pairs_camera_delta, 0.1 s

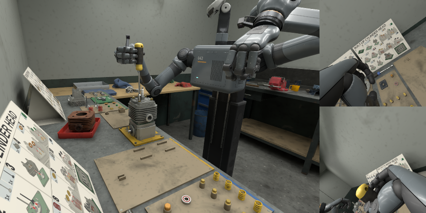R -88 -210 692, 82 21 -54, -57 22 -79, 25, tips 17 24 123, 25 66 125, 6 66 124, -14 65 121. L 201 -64 441, -3 96 29, 77 -16 62, 6, tips 17 -30 108, 25 -62 109, 6 -44 75, -13 -40 66. Base. Camera 379, 4 -95 -29

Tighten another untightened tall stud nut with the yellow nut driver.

R: position x=+1 y=+1 z=+1 rotation rx=-0.3 ry=+7.3 rz=+2.0 grip=-15 thumb thumb_x=+7 thumb_y=+44 thumb_z=-21 index index_x=-2 index_y=-28 index_z=-12 middle middle_x=+0 middle_y=-14 middle_z=-6 ring ring_x=-1 ring_y=-6 ring_z=-2 | L: position x=+0 y=+0 z=+0 grip=-1 thumb thumb_x=+0 thumb_y=+0 thumb_z=+0 index index_x=+0 index_y=+1 index_z=+0 middle middle_x=+0 middle_y=+1 middle_z=+0 ring ring_x=+0 ring_y=+0 ring_z=-1 | base forward=+0 left=+0 turn_left=+0.0
